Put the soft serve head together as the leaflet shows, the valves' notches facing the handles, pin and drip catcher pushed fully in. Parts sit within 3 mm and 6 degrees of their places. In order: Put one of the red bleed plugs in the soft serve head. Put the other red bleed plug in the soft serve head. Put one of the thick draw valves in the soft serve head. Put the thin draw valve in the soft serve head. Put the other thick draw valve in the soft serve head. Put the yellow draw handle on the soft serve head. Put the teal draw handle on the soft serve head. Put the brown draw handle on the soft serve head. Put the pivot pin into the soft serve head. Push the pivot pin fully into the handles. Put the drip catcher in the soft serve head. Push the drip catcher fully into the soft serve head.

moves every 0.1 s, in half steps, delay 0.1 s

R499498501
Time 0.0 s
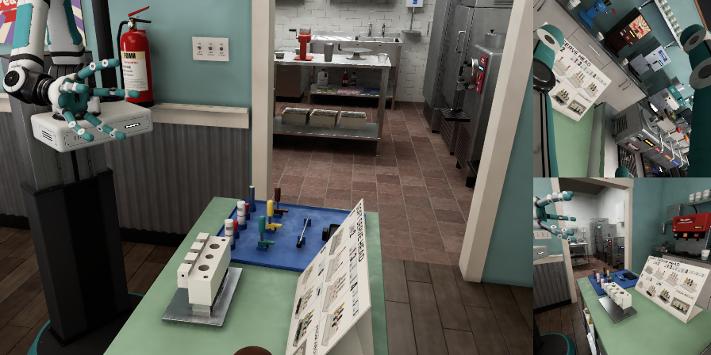C523 R415563499592507461461505408158t500410647i585472647m553573647r447573647l415472647e352486594

Ri502499499l498499499
Ri510497495l490497495
Ri519494489l481494489
Ri518494489l482494489
Ri516495489l484495489
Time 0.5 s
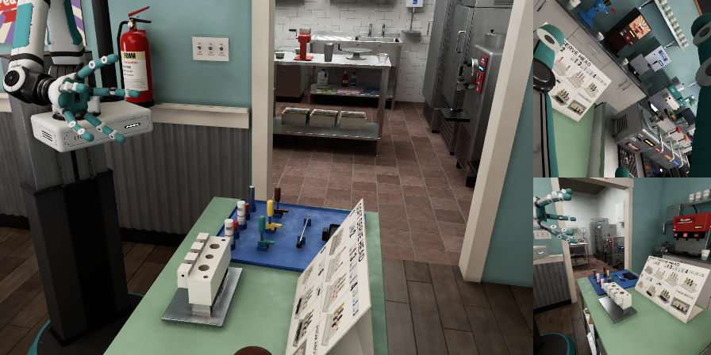C523 R415563499592507461461505408158t500410647i598468640m553573647r447573647l402468640e352486594

Ri512496491l488496491
Ri507498494l493498494
Ri504499496l496499496
hold
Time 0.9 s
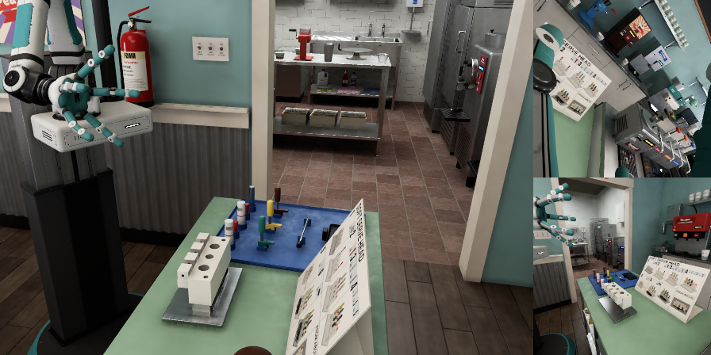C523 R415563499592507461461505408158t500410647i611464630m553573647r447573647l389464630e351486594

R501492504498500504500t500504500m498497500r502497500
R505482511497500508500t500507500m496494500r504494500
R519486532494498522500t500510500m494492500r506492500
R536506554487496539500t500510500m494492500r506492500
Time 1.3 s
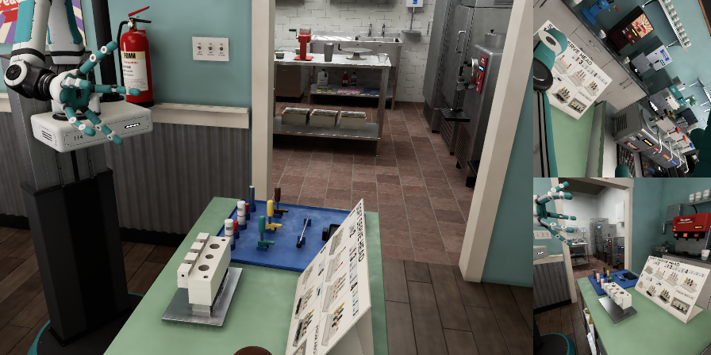C523 R416561501592511461461501408153t500416647i613464629m550568647r450568647l387464629e351485597

R547528568484494550500t500509500m494492500r506492500
R549546575484490556500t500507500m494491500r506491500
R549556575485486558500t500505500m494491500r506491500
R549560572485484558500t500505500m494491500r506491500
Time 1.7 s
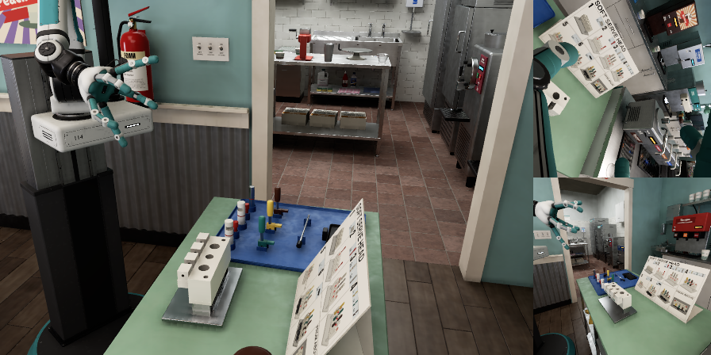C523 R426570516584540463470477407128t500427647i613464629m542558647r458558647l387464629e348485615

R546558567488484552500t500506500m493491500r507491500
R541554558490482545500t500507500m493491500r507491500
R538550552492482541500t500508500m493491500r507491500
R532544546493484534500t500508500m493491500r507491500
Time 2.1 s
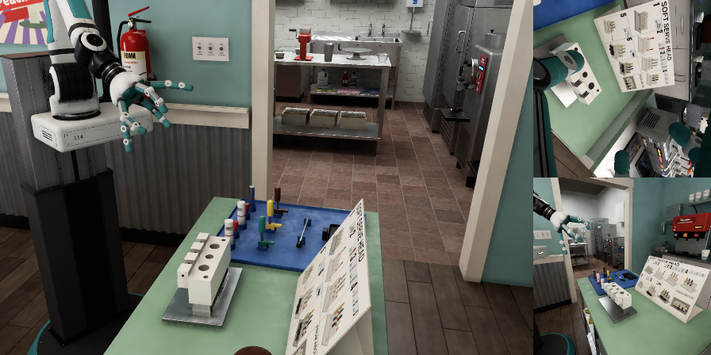C523 R435583530568565468494461408106t500434647i613464629m534547647r466547647l387464629e343486619

R528538542496486528500t500508500m493491500r507491500
R526536539496484525500t500508500m493491500r507491500
R528538539496484525500t500508500m493490500r507490500
R528540542496484525500t500510500m493490500r507490500
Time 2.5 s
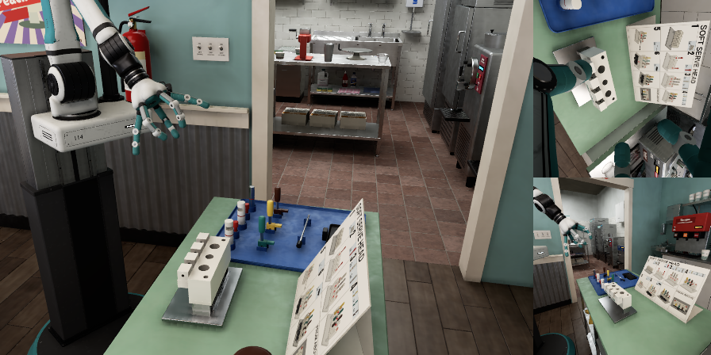C523 R442592539557578472513458410082t500444647i613464629m527537647r473537647l387464629e344485614

R532544546496480528500t500511500m493490500r507490500
R538552555498474532500t500511500m493490500r507490500
R545560562498472532500t500511499m496495499r504495499
R547564568499470531500t500511499m496495499r504495499
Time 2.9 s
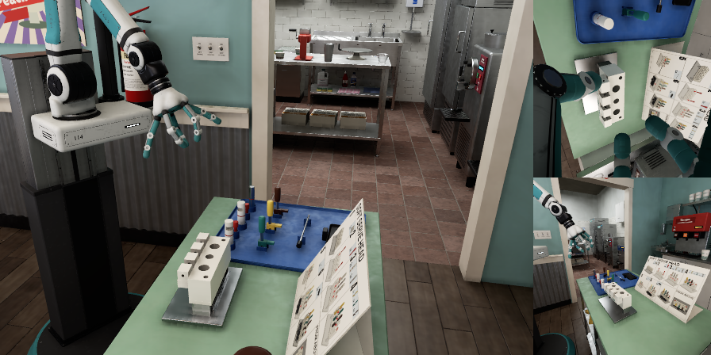C523 R450603551542588477536461416055t500457647i613464629m518526647r482526647l387464629e352485606

R547566571499468531500t500511500m497496500r503496500
R547566571500466530500t500511500m498497500r502497500
R547566571502464526500t500502499i500500501m498497499r502497499l500500501
R546566569504464521500t500509496i498500502m494492496r506492496l502500502
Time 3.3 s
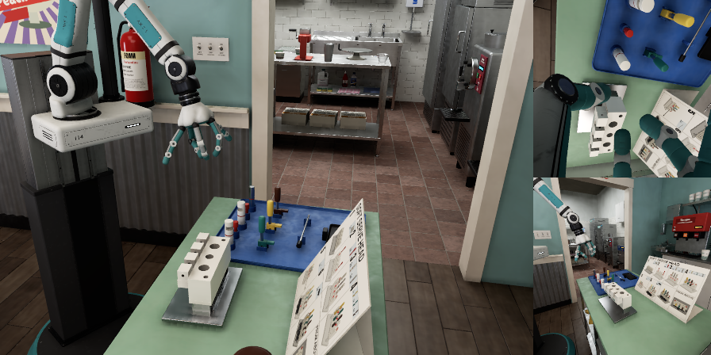C523 R460618566525596485563472428039t500470647i613464629m515522647r485522647l387464629e371487600

R546566569502464520500t500502500i500500501m500499500r500499500l500500501
R546566569504464519500t500502500i499500501m499499500r501499500l501500501
R546566569505464517500t500506498i496502504m497496498r503496498l504502504
R546566569507466516500t500498501i501500500m502503501r498503501l499500500
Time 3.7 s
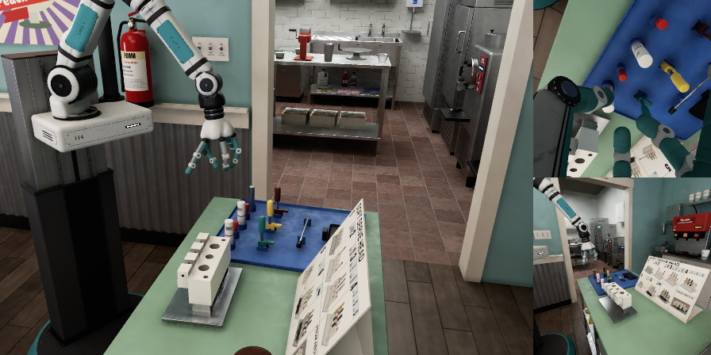C523 R470633581513599492584484448032t500473645i612463630m513518646r487518646l388463630e391495599

R545566568507466516500t500498501m502502501r498502501
R542566565508466514500t500497502m504505502r496505502
R534560553507472510500t500500501
R522544535505482506500
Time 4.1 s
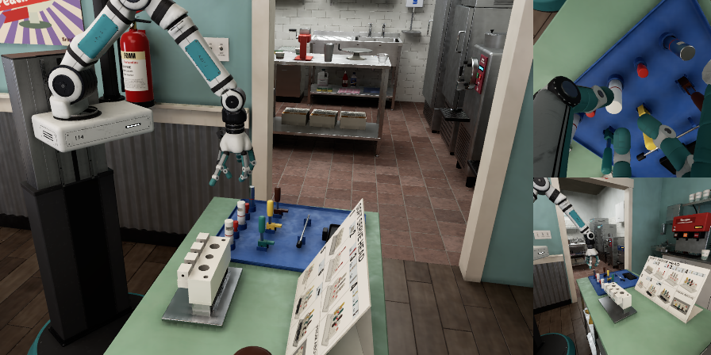C523 R480648596502600498595497470035t500473646i612464630m515520646r485520646l388464630e409507602

R512526519503490503500
R503510506
hold
hold
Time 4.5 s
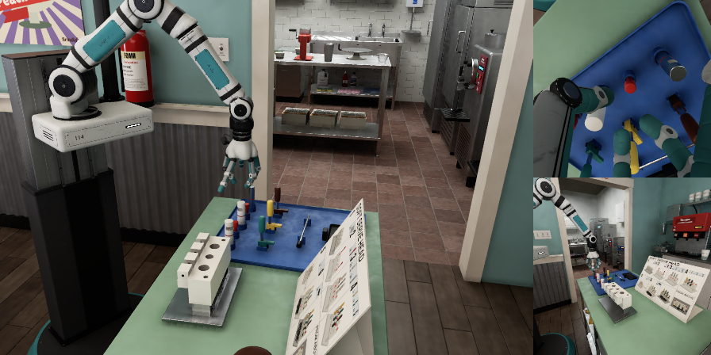C523 R483653600500600499597500477037t500474646i612464630m516521646r484521646l388464630e416513604

hold
hold
hold
R496496501
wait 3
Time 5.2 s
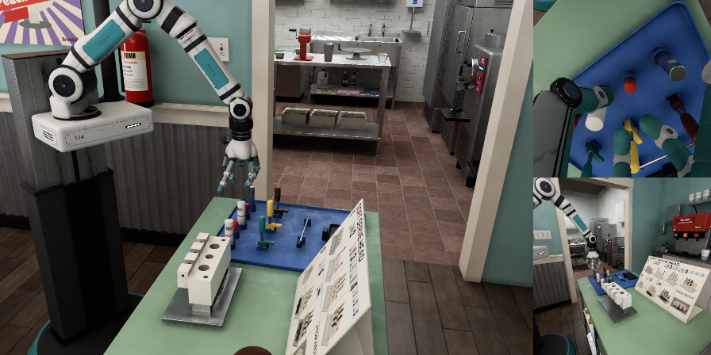C523 R483653600500600500597500476037t500474646i612464630m516521646r484521646l388464630e415513604

R501514499t500503500m498498500r502498500
R506532500t500503499m499498499r501498499
R511556500t500509496i499500501m495493497r505493497l501500501
R514570500501500499500t500501500i501500499m499498500r501498500l499500499
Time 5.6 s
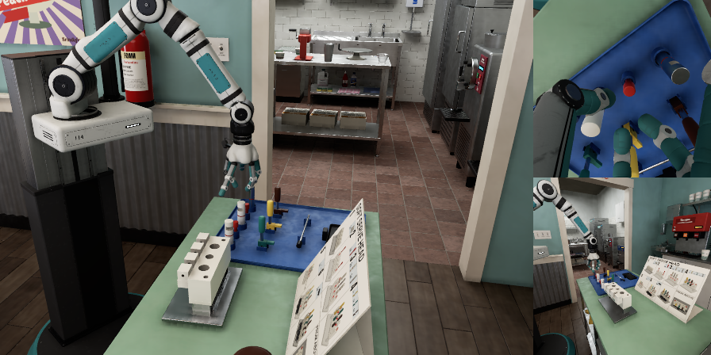C523 R484658600500600500597500476033t500476646i612464630m514520646r486520646l388464630e418515603

R511566500t500503499i500500499m498497499r502497499l500500499
R508552500t500496503i501499499m501502502r499502502l499499498
R501540501t500501500i501499499m499499500r501499500l499499499
R497528500t500506498i499500500m497495498r503495498l500499500
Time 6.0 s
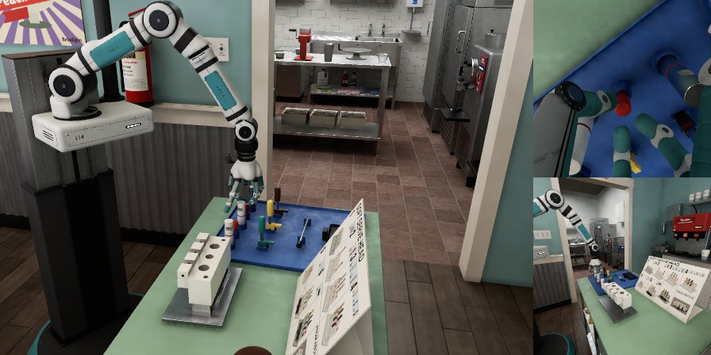C523 R487671600500600500597500476028t500478646i610464632m513518646r487518646l391464633e425526603

R497514500t500499500i502500498m501501500r499501500l496499496
hold
R497498500t500495502
Rm501502501r499502501
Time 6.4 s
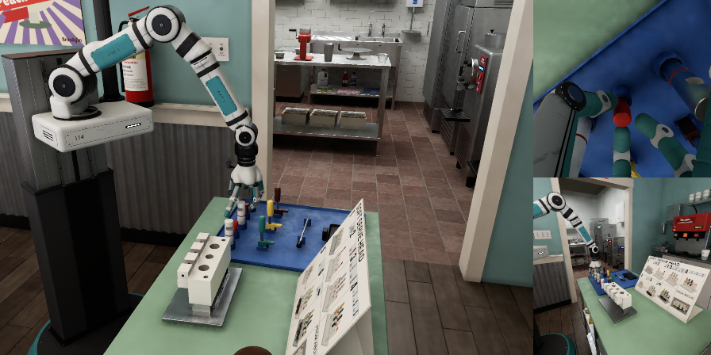C523 R487675600500600500597500476028t500478646i612464630m513518646r487518646l390464632e427529603

Rt500500501m500500501r500500501l497499497
Rt500504501m497497501r503497501
Rt500506500m495494500r505494500
Rt500506500m497496500r503496500
Rt500506500m497495500r503495500
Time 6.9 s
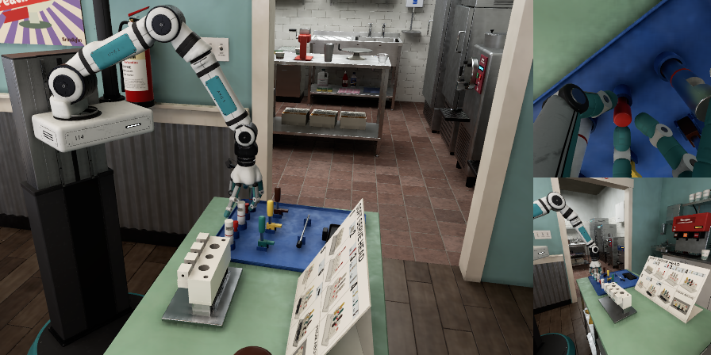C523 R487675600500600500597500476024t500480647i612464629m512516647r488516647l390464632e427528603

Rt500502499m499498499r501498499
Rt500507496i498500502m496494497r504494497l499500499
Rt500511493i494502505m493491494r507491494l502501502
R497496500t500514492m492490493r508490493l505502504
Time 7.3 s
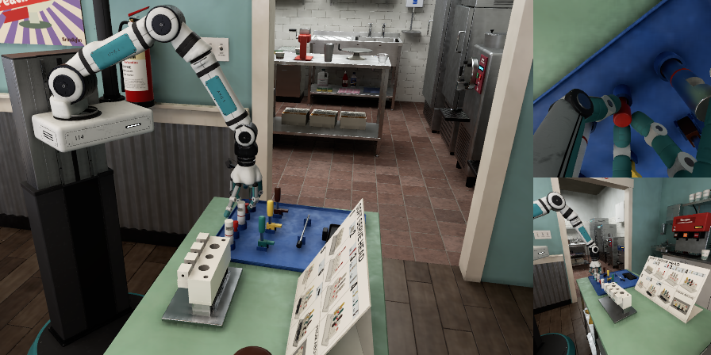C523 R487675600500600500597500476015t500485646i612464629m509513646r491512646l390464632e427528603

R497480500i494502505m492490493l506502505
R497460500i494502505r507490493l506502505
R496438498i494502505m493489493l506502505
R496424493500504500500i494502504l504501503
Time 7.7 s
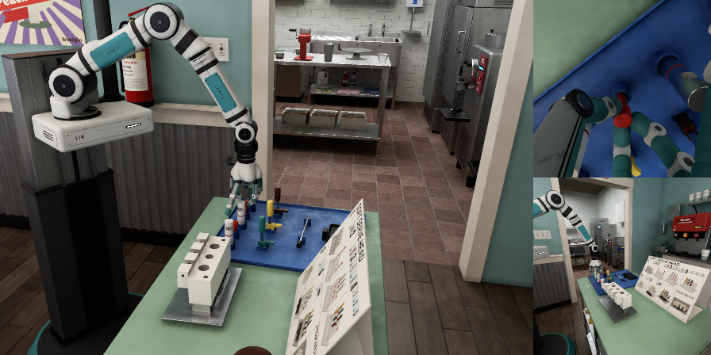C523 R487671600501600500597499476013t500486646i605466636m509512646r492511646l396466637e425526603

R495412477500512500500i494502504
R490410457501520501500i494502504
R488422435501532501500i493502504
R484440416499542501500
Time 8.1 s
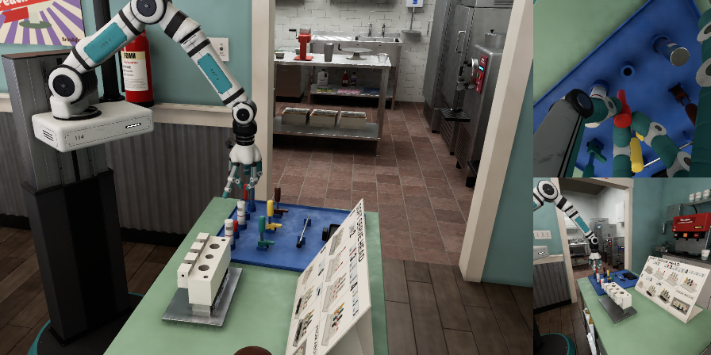C523 R486653595501600501595499468012t500486646i598468641m509512646r492511646l400468640e417515601

R483462403499548501500
R483476398500550500500i497501501
R482486396500552500500
R482486396499552501500i497501501r507491494
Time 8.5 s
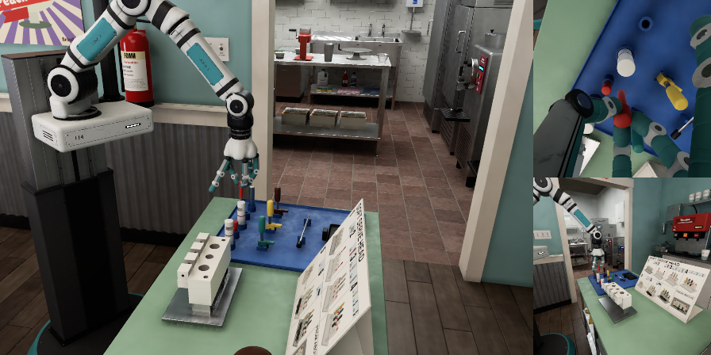C523 R483644575500600501579500438012t500486646i592470644m509512646r492511646l400468640e411510592

R482488396499552501500
R482488396500552500500
R481488395500552500500
R481486395497552500500
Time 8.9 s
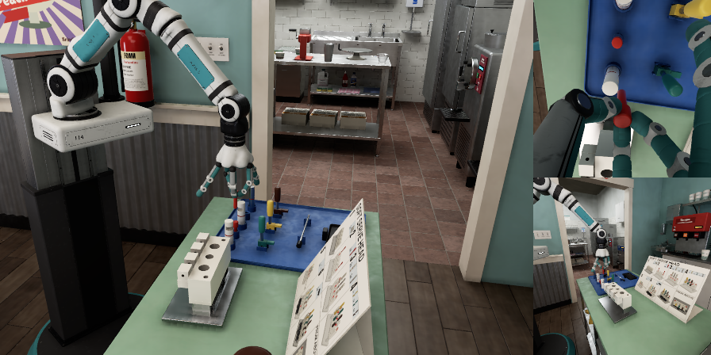C523 R480642552500600501549501413012t500486646i590471645m509512646r492511646l400468640e409512582

R484486395497552500500
R482490396500552500500
R483494403500548500500
R484500416497542500500
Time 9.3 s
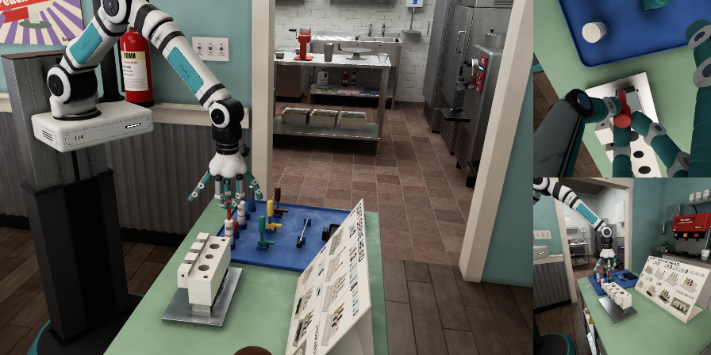C523 R476639530500600501511501401012t500486646i590471645m509512646r492511646l400468640e407515572

R488506443497528500500
R493512469499516499500
R496508487
hold
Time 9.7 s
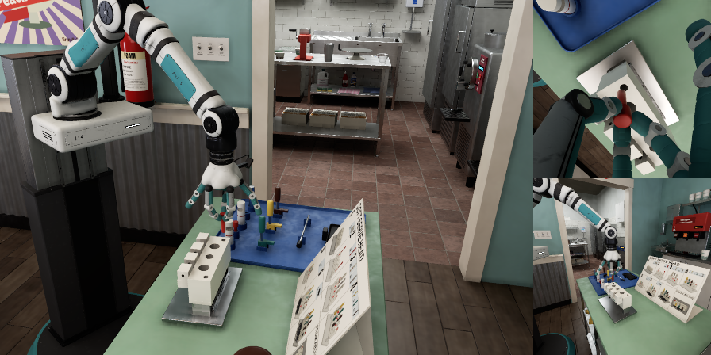C523 R475641516500600500488500401012t500486646i590471645m509512646r492511646l400468640e407519566

hold
hold
R499504501
R499510501
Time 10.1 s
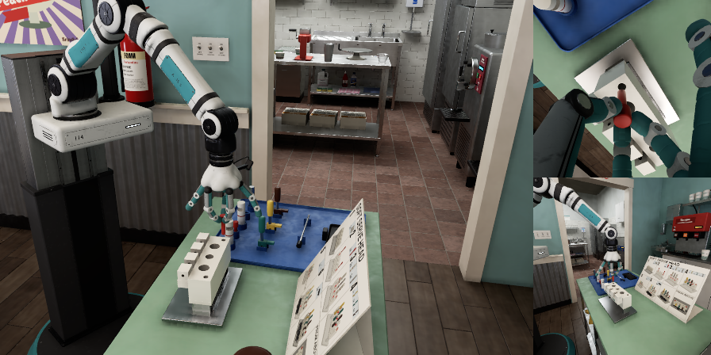C523 R474642516500600500488500401012t500486646i590471645m509512646r492511646l400468640e407519565

R497512500499500501500
R497510500497502500500
hold
R496500501
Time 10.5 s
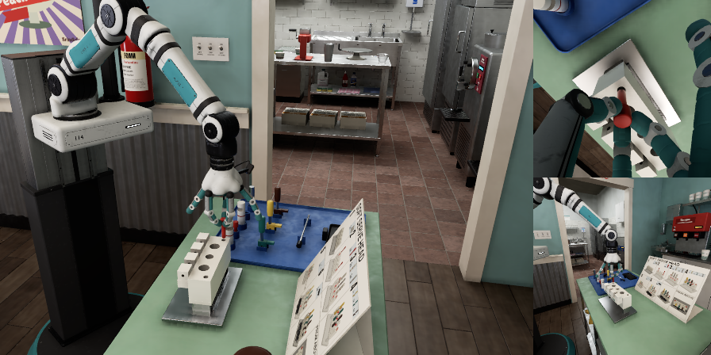C523 R475644516500600499487499401012t500486646i590471645m509512646r492511646l400468640e408521565

hold
hold
hold
R497502500
R497506500
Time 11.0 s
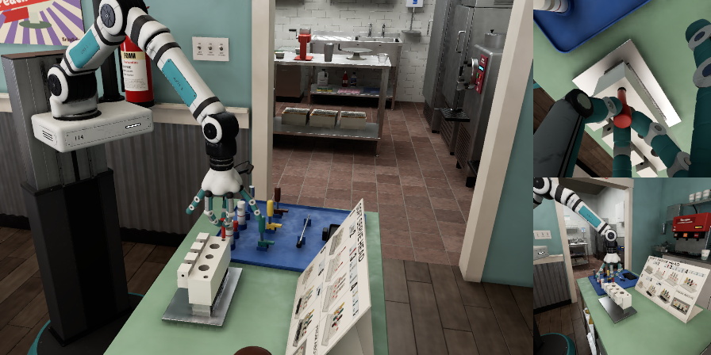C523 R474645516500600499487499401012t500486646i590471645m509512646r492511646l400468640e408521565

R497508500
R497508500
Rm492489492r507490494
R497500500
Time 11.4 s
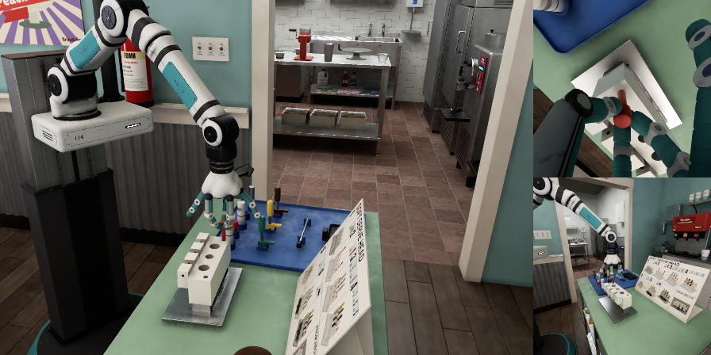C523 R475647516500600499487499401012t500486646i590471645m509512646r492511646l400468640e409522565

hold
hold
R497514500
R497530500
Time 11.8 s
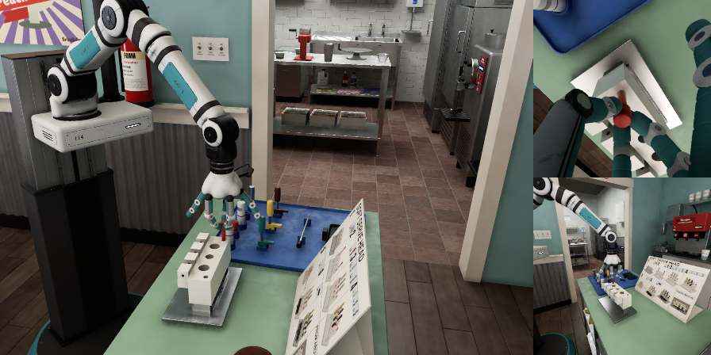C523 R475647516500600498487498401012t500486646i590471645m509511646r492511646l400468640e409522565

R497536500
R497530500
R497522500
R497514500
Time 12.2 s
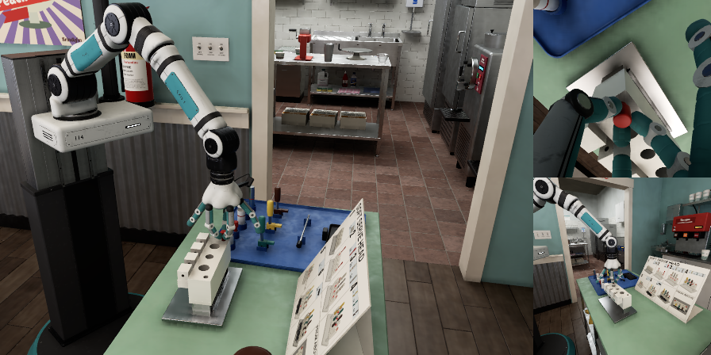C523 R474654516500600499487499401012t500486646i590471645m509511646r492511646l400468640e411526563

R497506500
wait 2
Rt500506497m496494497r504495497
Rt500499500m500499500r500499500
Rm500501500r500501500
Rm500501500r500501500
